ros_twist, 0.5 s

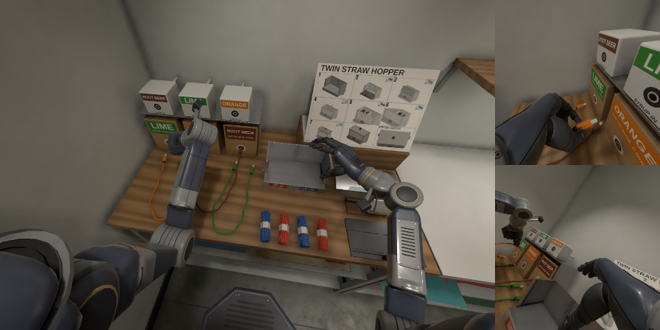R 544 -164 204, 48 57 -67, 53 42 74, 96, tips 15 -12 123, 21 106 124, 4 106 125, -13 107 122, -28 104 102. L 599 319 160, 54 6 -84, 11 -99 0, 4, tips 16 -34 124, 15 -61 125, 7 -45 63, -10 -43 56, -22 -42 51. Base. Camera 110 10 676, 63 9 -77, 14 -99 0

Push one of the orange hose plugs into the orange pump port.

right_twist: {linear: {x: 0.000, y: 0.000, z: 0.000}, angular: {x: 0.00, y: 0.00, z: 0.00}}
right_gripper: {position: 0.096}
right_thumb: {thumb_x: 0.000, thumb_y: 0.000, thumb_z: 0.000}
right_index: {index_x: 0.000, index_y: 0.000, index_z: 0.000}
right_middle: {middle_x: 0.000, middle_y: 0.000, middle_z: 0.000}
right_ring: {ring_x: 0.000, ring_y: 0.000, ring_z: 0.000}
right_little: {little_x: 0.000, little_y: 0.000, little_z: 0.000}
left_twist: {linear: {x: -0.013, y: -0.109, z: 0.096}, angular: {x: 0.00, y: 0.05, z: -0.09}}
left_gripper: {position: 0.000}
left_thumb: {thumb_x: 0.000, thumb_y: 0.000, thumb_z: 0.000}
left_index: {index_x: 0.000, index_y: 0.000, index_z: 0.000}
left_middle: {middle_x: 0.000, middle_y: 0.000, middle_z: 0.000}
left_ring: {ring_x: 0.000, ring_y: 0.000, ring_z: 0.000}
left_little: {little_x: 0.000, little_y: 0.000, little_z: 0.000}
cmd_vel: {linear: {x: 0.000, y: 0.000}, angular: {z: 0.000}}
